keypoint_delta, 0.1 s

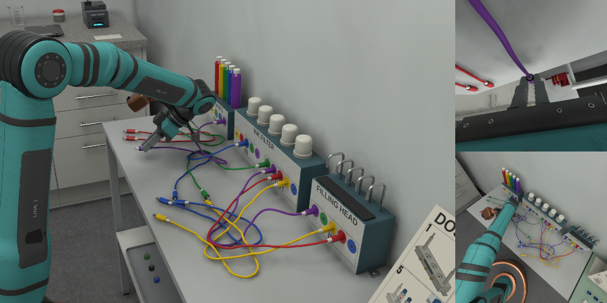R -236 668 1304, -71 70 -6, 7 -1 -100, 13. Camera 710, 1 46 89, 100 -2 0

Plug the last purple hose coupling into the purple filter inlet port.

R518451470507499527496500552
